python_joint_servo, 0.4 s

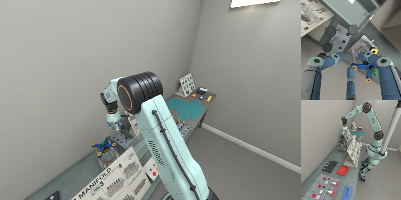R joints 7 28 90 1 57 -107, 530 -65 265, 0 0 -100, -17 99 0, 35, tips 0 -26 147, 22 13 146, -22 13 147. Torso joints 309. Base. Camera 29 143 804, 57 -63 -53, -74 -67 0
arm.servo_j([0.121, 0.483, 1.569, 0.011, 0.999, -1.870])
arm.gripper.move(0.035)
arm.move_thumb(0.000, -0.026, 0.147)
arm.move_index(0.022, 0.013, 0.146)
arm.move_middle(-0.022, 0.013, 0.147)
torso.move(0.309)
base.move(0.000, 0.000, 0.000)

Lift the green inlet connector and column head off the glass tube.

arm.servo_j([0.029, 0.471, 1.584, -0.003, 0.997, -1.475])
arm.gripper.move(0.036)
arm.move_index(0.023, 0.013, 0.146)
arm.move_middle(-0.023, 0.013, 0.147)
